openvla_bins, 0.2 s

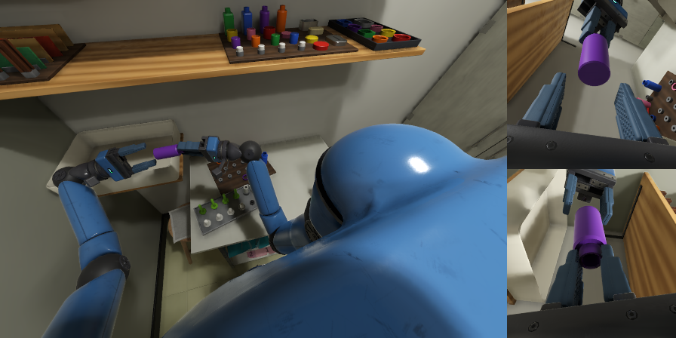R -232 -69 567, -99 -7 8, -5 -34 -94, 24. L -356 -46 567, 92 -34 21, 13 75 65, 58. Base. Head -38 52. Camera 1638, 0 -61 -79

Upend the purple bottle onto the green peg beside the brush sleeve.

128 128 128 128 128 128 44 139 126 129 128 129 127 157 128 128 128 128 128
